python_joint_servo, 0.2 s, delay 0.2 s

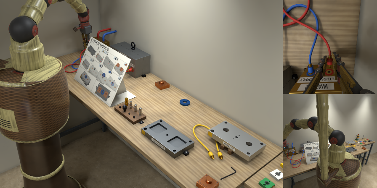R joints -16 64 21 42 -3 49 41, 805 216 72, 6 -3 -100, 38 92 0, 18. Torso joints 415. Base. Camera -1005 -1161 1058, 76 39 -53, 47 -88 2
arm.servo_j([-0.285, 1.117, 0.365, 0.741, -0.055, 0.860, 0.713])
arm.gripper.move(0.018)
torso.move(0.415)
base.move(0.000, 0.000, 0.000)

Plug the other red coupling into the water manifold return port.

arm.servo_j([-0.273, 1.137, 0.354, 0.723, -0.051, 0.863, 0.663])
arm.gripper.move(0.000)
